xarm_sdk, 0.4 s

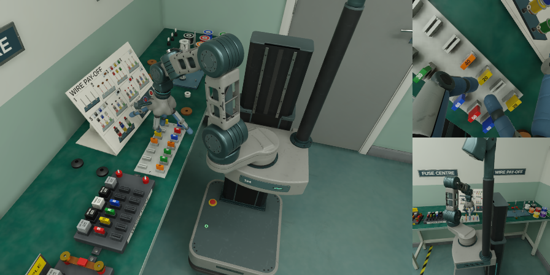R 32 -399 77, 0 -11 -99, -100 0 0, 19, tips 0 -19 157, 124 0 138, 0 19 157, -124 0 138. Base. Camera 839 -46 869, -70 -14 -70, -24 97 5
arm.set_servo_cartesian([32.1, -399.2, 77.5, -180.0, -6.0, -90.2])
arm.set_gripper_position(102)
arm.move_thumb(0.0, -19.1, 157.2)
arm.move_index(124.0, 0.0, 138.2)
arm.move_middle(0.0, 19.2, 157.4)
arm.move_ring(-124.2, 0.0, 138.0)
base.move(0.0, 0.0, 0.0)

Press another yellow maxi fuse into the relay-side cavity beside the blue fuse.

arm.set_servo_cartesian([32.5, -414.6, 43.0, -180.0, -0.3, -90.3])
arm.set_gripper_position(53)
arm.move_thumb(0.0, -15.1, 157.2)
arm.move_index(124.1, 0.0, 138.0)
arm.move_middle(0.0, 14.2, 157.4)
arm.move_ring(-124.3, 0.0, 138.3)
